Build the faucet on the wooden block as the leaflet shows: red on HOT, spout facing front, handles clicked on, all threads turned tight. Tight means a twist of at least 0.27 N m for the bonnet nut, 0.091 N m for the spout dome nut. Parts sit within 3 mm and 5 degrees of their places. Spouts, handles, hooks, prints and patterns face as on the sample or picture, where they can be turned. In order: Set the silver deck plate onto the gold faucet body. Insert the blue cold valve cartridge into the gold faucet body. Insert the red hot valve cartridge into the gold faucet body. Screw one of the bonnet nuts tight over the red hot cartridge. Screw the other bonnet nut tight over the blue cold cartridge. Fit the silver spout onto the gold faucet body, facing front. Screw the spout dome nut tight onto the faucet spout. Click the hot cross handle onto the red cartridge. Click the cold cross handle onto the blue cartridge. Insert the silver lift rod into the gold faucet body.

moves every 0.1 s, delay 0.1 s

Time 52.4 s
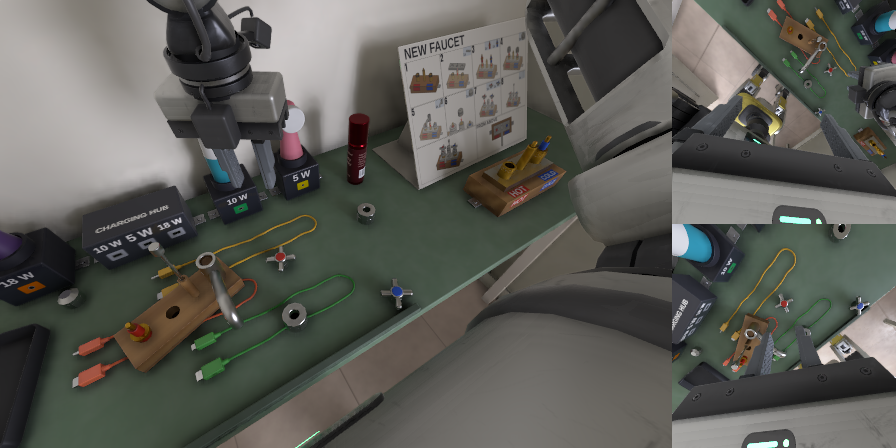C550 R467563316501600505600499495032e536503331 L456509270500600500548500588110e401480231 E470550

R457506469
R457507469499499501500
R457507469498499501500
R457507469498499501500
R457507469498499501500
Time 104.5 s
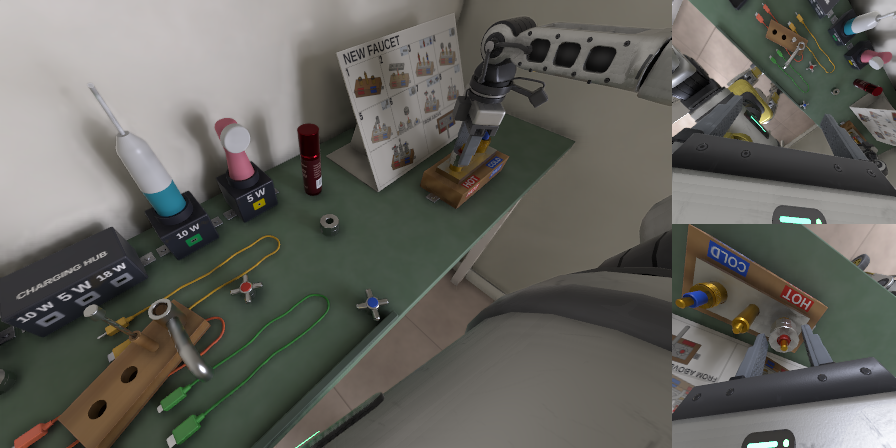C550 R567591379500600500488500401048e599528314 L456489270500600500528500596110e413468223 E470550

R476475489500487500500
R468487487500482500500
R466497486500481500504
R465502485499481500500
R465502484499481500500
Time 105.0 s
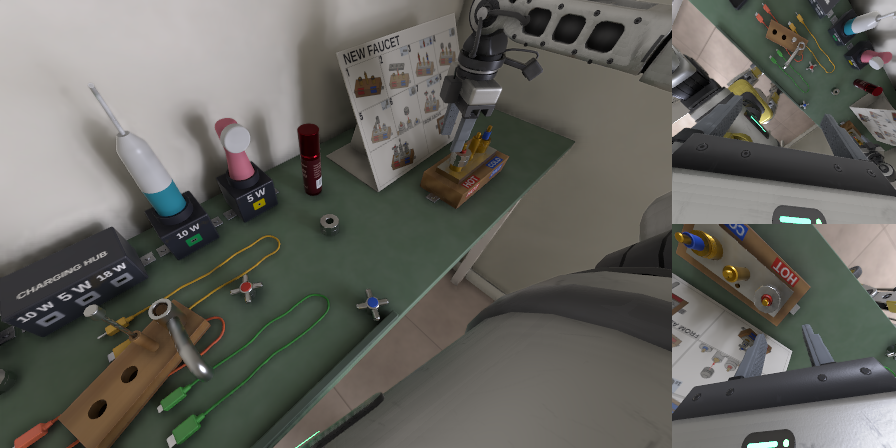C550 R553583373500600500514500401052e597527316 L456489270500600500528500596110e413468224 E470550

R465502484500481500500e491496508
R465502485500481500500e489493509
R465502485500482501500
R466502485500482501503
R466502485500481500500
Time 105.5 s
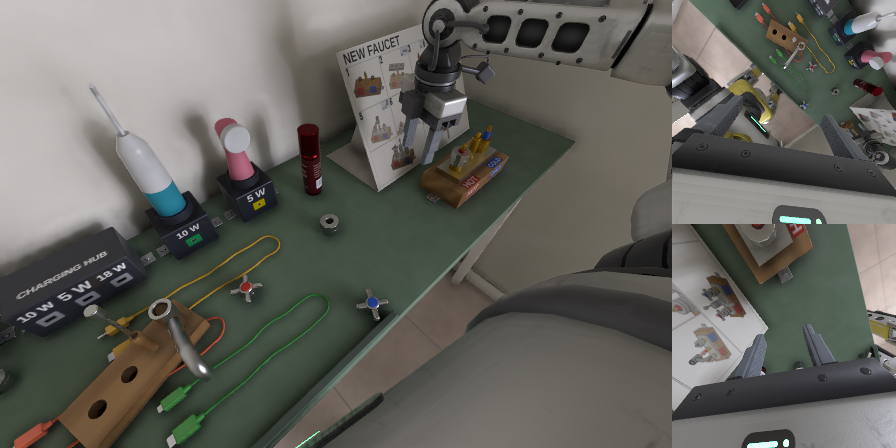C550 R534584364500600500547500412052e591525321 L456489270500600500528500596110e413468223 E470550

R466501485500481500503
R465501484499481500500
R465502484499481500500
R465502485500481501500
R466502486500481501500
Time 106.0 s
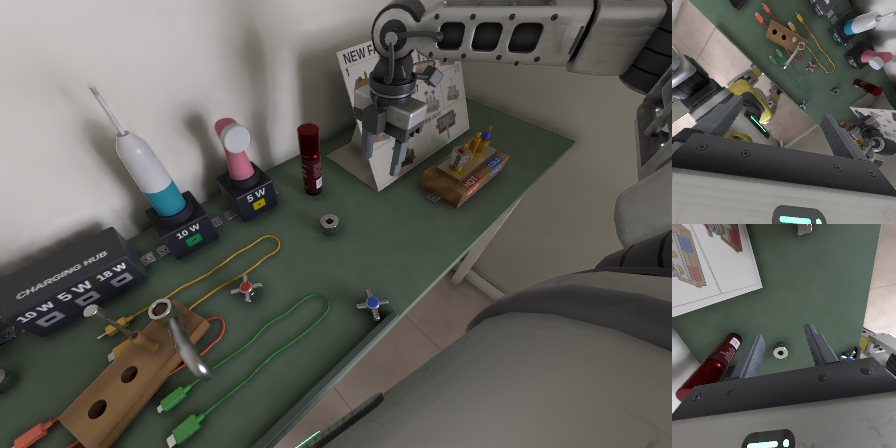C550 R515585356501600499575499434057e580524328 L456489270500600500528500596110e413468223 E470550

R466502485500481500500e474496512
R465503485500482500503e474496511
R466509485500482501500e473498510
R470518486500484501500e474504509
R482526492500490500500
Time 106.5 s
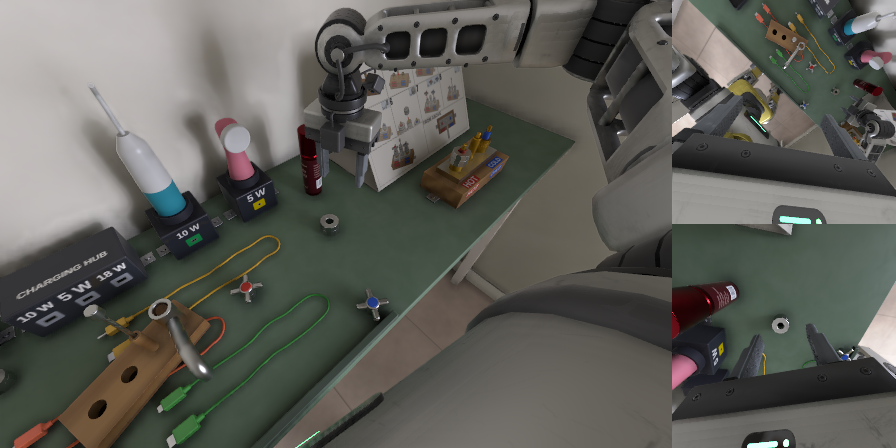C550 R497588347500600500593500463060e566523334 L456489270500600500528500596110e413468224 E470550

R492529497500496500500
R499521500
R500510500
hold
R500501500
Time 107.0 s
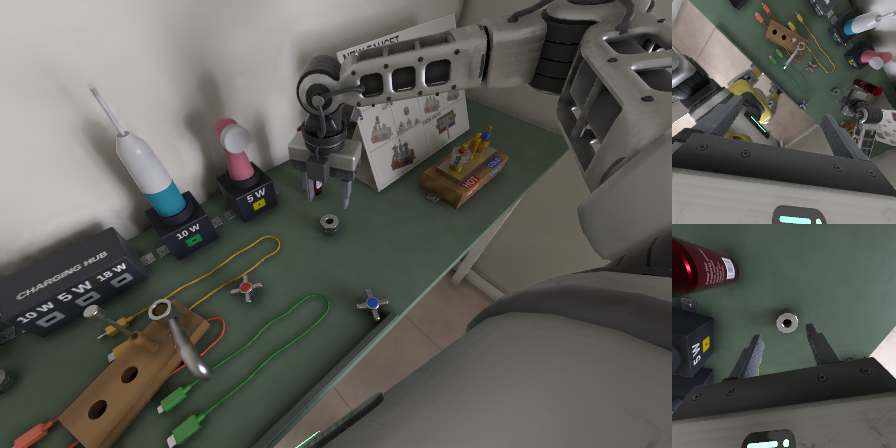C550 R494598346500600500595500469060e563527335 L456489270500600500528500596110e413468223 E470550

hold
hold
hold
R502511497500498500500
R504523495500496500500
R503526496
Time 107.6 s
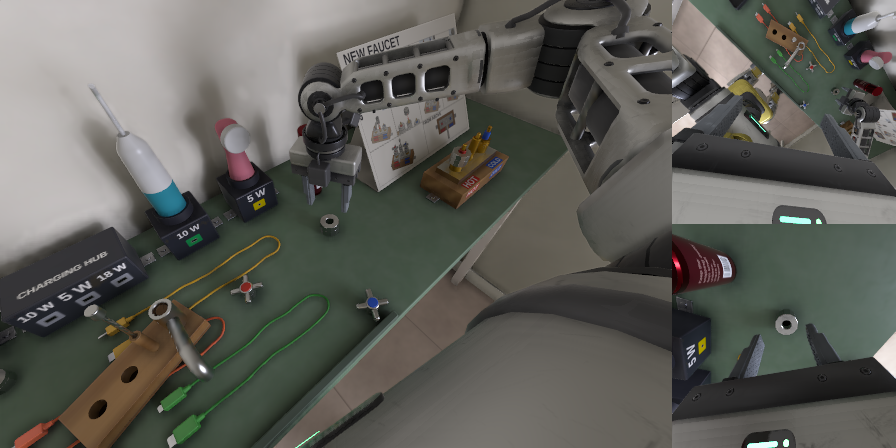C550 R494603345500600500596500472060e563529335 L456489270500600500528500596110e413468224 E470550

R501522499
R500521499
R500519499
R500514500
R500508501
